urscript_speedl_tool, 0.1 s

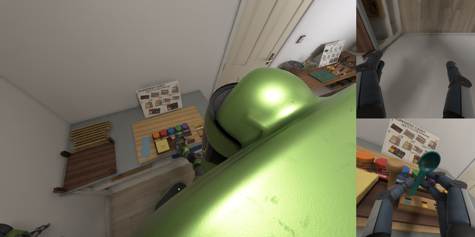R 14 911 426, -29 10 95, 84 -44 31, 16, tips 0 -11 144, 12 29 147, -12 15 151. L -640 787 -177, -14 99 2, 25 6 -97, 126, tips 0 75 145, 12 -74 147, -12 -74 147. Base. Head -45 55. Camera 1030, 0 82 57, 100 0 0

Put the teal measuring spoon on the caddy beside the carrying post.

speedl(in_tool([0.027, -0.053, 0.008, 0.00, 0.00, 0.00]), a=5) # right
rq_move(252) # right
set_thumb([0.000, 0.000, 0.000]) # right
set_index([0.000, 0.000, 0.000]) # right
set_middle([0.000, 0.000, 0.000]) # right
speedl(in_tool([0.000, 0.000, 0.000, 0.00, 0.00, 0.00]), a=5) # left
rq_move(0) # left
set_thumb([0.000, 0.000, 0.000]) # left
set_index([0.000, 0.000, 0.000]) # left
set_middle([0.000, 0.000, 0.000]) # left
set_base([-0.038, -0.048, 0.00])
set_head([0.00, 0.00])
